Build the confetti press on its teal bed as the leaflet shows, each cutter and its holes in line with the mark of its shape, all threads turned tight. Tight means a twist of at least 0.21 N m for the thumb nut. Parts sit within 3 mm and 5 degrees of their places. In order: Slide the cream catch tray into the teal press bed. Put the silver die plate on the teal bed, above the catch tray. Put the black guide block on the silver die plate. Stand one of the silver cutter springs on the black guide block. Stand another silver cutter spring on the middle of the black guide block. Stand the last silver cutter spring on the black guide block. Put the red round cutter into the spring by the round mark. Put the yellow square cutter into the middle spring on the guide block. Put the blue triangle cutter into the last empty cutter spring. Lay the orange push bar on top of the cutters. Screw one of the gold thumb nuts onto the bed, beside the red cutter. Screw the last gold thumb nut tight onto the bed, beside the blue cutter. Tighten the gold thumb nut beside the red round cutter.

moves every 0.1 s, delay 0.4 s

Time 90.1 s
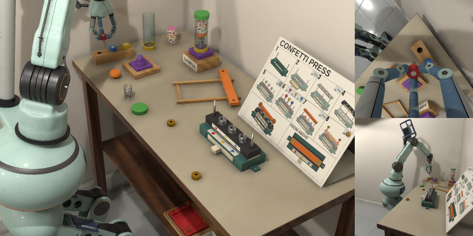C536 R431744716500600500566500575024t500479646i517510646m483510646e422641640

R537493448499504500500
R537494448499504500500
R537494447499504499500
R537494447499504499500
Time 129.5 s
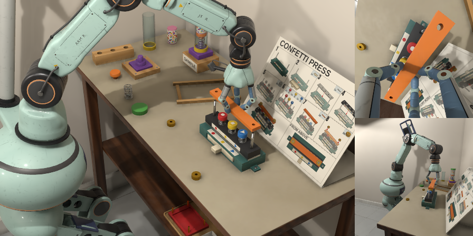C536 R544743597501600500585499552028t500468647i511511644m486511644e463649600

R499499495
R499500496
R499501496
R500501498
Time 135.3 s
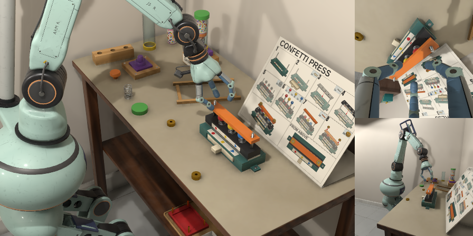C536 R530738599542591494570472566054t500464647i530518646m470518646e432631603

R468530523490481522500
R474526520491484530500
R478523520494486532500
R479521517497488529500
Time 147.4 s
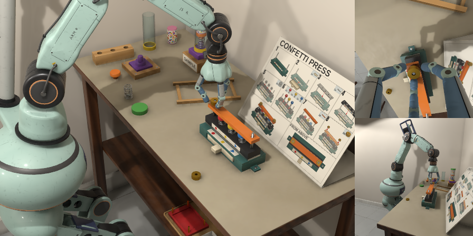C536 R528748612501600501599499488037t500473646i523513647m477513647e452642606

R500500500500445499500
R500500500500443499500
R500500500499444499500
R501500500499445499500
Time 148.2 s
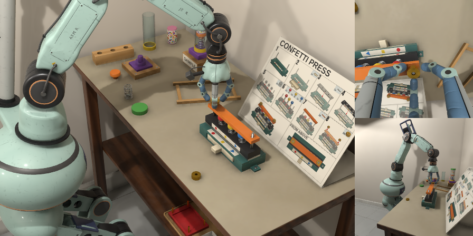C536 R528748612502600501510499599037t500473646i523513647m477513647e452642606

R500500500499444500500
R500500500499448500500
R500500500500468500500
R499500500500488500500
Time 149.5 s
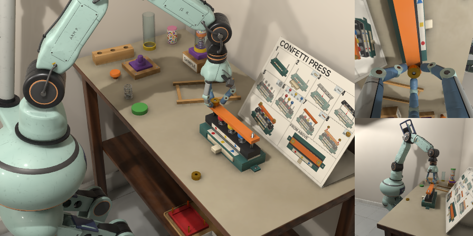C536 R528747612501600500401501512031t500476646i520512647m480511647e452642606

R500500500501534500500t500506497i491496495m509494495
R500500500501549500500t500511495i485493492m514491492
R500500499500556500500t500512495i484493492m514491492
R500500499500558501500
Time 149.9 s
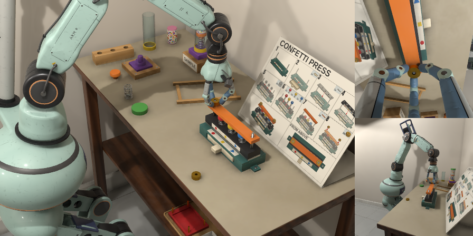C536 R528747612501600500402501519024t500480647i518510647m484510648e452642606

R500499500501559501500
R500499500501559501500
R500499500500559501500
R499499500500558500500
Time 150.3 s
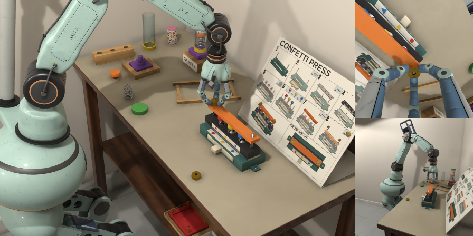C536 R528748612502600501434501575022t500481646i517509646m485509647e452642606

R499500500501558500500
R500499500501559501500
R500499501501559501500
R500500501501558500500
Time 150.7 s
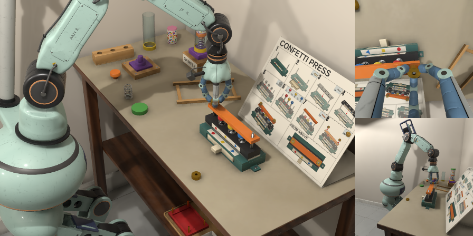C536 R528748612501600501518499598021t500481646i517509646m484508647e453642606

R500499501501559500500
R500499501501559501500
R500500501501560501500
R500499501500559500500i487492493m516492492
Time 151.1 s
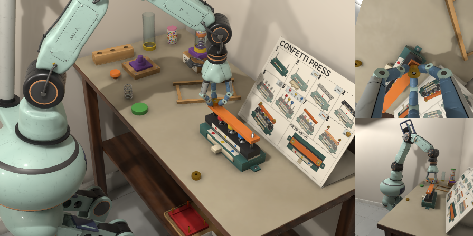C536 R528748612501600501581499558021t500481646i516510646m484508647e452642606

R500499501500559500500
R501500501501558500500
R501499501501559500500
R501499501501559500500
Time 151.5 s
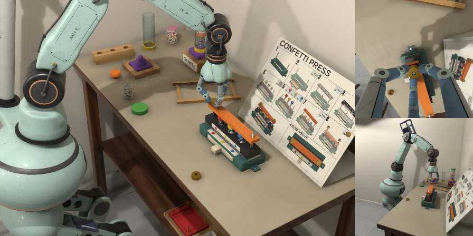C536 R528748612501600501593499463021t500481646i516510646m484508647e452642606

R501500501501559500500
R501499500501559500500
R501499500500558500500
R501500500500558501500
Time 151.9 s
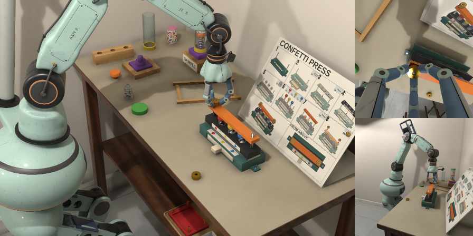C536 R528748612501600500530500404021t500481646i517509646m484509647e452642606

R501500500501558501500
R501499500501555500500
R500499500500535500500
hold
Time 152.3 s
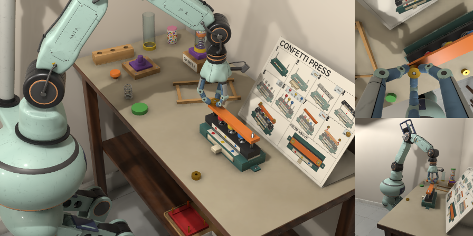C536 R528748612501600501454501411021t500481646i517509646m485509647e452642606

hold
hold
hold
Rt500508497i489494495m511494494
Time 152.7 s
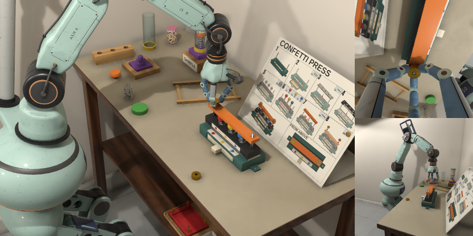C536 R528748612501600501403501475021t500481646i517509646m485509647e452642606

R500499499500495500500t500503499i496498498m504498498
R500499499500475500500t500499500i501500500m499501500
R500500500500455499500t500497500i503501500m498502500
R500500500499446499500t500495500i505502500m497503500
R500500500499444499500t500495500i506503500m494505499
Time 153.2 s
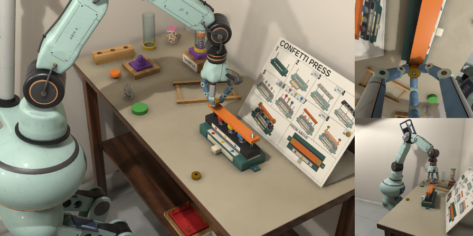C536 R528748612501600501403501476022t500481646i517510646m484509647e453642606

R500500500500445500500t500496500i504502500m495503500
R500500500500444500500i502501500
R500500500500445499500m499500500
R500500500500445499500
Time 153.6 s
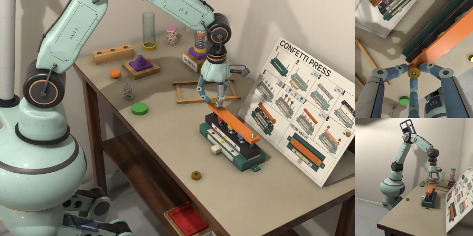C536 R528748612502600500439501421030t500477647i520512647m481511647e452642606

R500500500499444500500
R500500500499444500500
R500500500500445499500
R500500500500444499500
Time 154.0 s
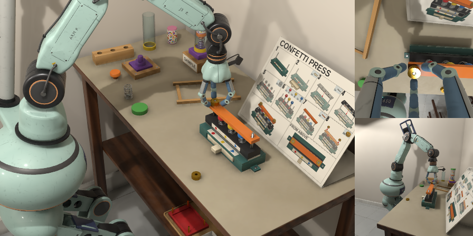C536 R528748612502600501518501402037t500474646i523513647m477513647e452642606

R500500500499444500500
R500500500499444500500
R500500500500444499500
R500500500500444499500
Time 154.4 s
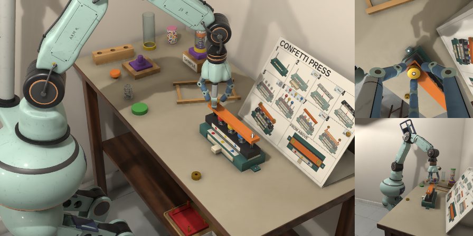C536 R528748612502600501585499448037t500474646i523513647m477513647e452642606

R500500500499443500500
R500500500499444500500
R500500500500445499500
R500500500500444499500
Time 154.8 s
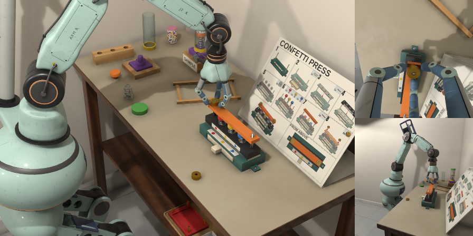C536 R528748612502600501596498529037t500474646i523513647m477513647e452642606

R500500500499445500500
R501500500499445500500
R500500500499444499500
R499500500500444499500
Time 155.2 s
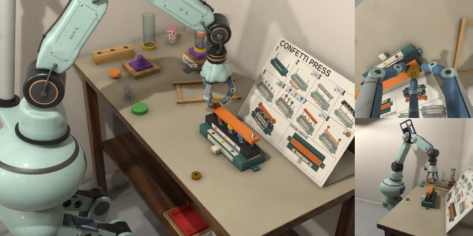C536 R528748612502600501541498591037t500474646i523513647m477513647e452642606

R500500500500444499500
R501500500499444499500
R500500500499444500500
R500500500499448500500
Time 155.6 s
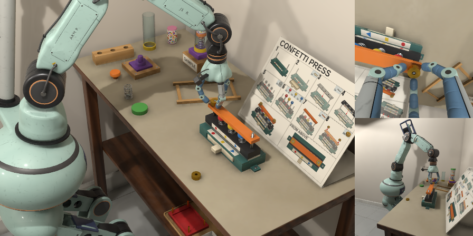C536 R528748612502600501460500592037t500474646i523513647m477513647e452642606

R500500500500468500500
hold
R500500500500498500500
hold
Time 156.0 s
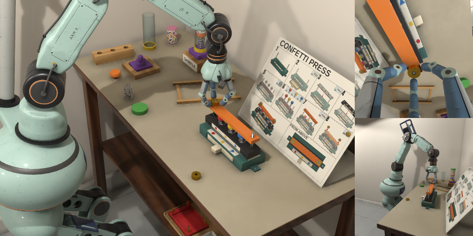C536 R528748612501600501405501531037t500474646i523513647m477513647e452642606

hold
R499500500500501500500t500505500i496498500m504498500
hold
R500500500500502500500t500505500i496498500m505498500
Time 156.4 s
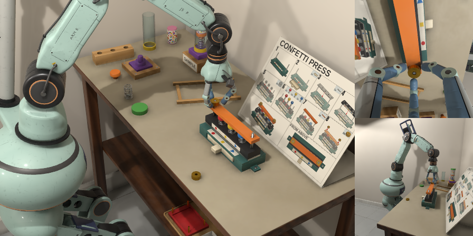C536 R528748612501600501401501512037t500474646i523513647m477513647e453642606

R500500500500504500500t500505500i496498500m505497500
R500500500500509500500t500505500i496498500m504497500
R500500500500517500500t500499500i496497500m505497500
R500501500500534500500t500502499i498499499m502499499
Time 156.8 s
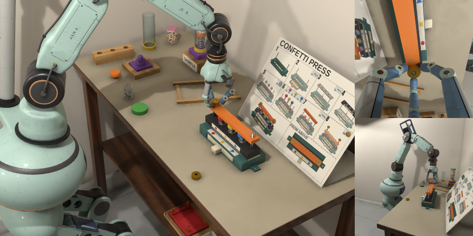C536 R528748612501600501401501513030t500478646i520512647m480512647e452642606

R500501499501550500500t500507497i493496496m507495496
R500500499501557500500t500512495i488494494m512492493
R500500500500559501500t500514494i485493492m515490491
R500500500500559501500
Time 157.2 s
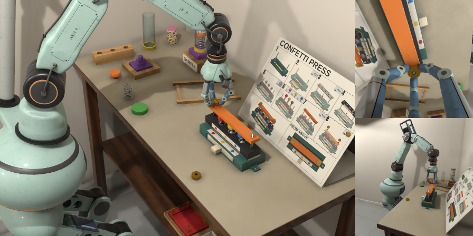C536 R528748612501600501406501534024t500479647i518509647m483510648e452642606

R499499500501558500500
R499499500501558500500
R500500500501558501500i486492493
R500499501501559501500
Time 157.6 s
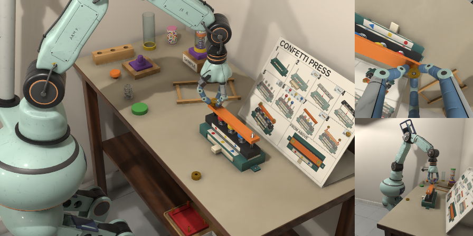C536 R528748612501600501454500589022t500481646i517509646m484510646e452642606

R499499501501558501500
R500500501500559500500
R500500501500560500500
R500499501501559500500
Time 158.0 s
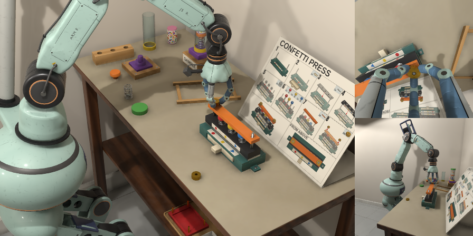C536 R528748612501600501549499587021t500482646i516509646m484509646e452642606

R500499501501559500500
R500500501501559500500
R500500501501559500500
R500499501501558500500
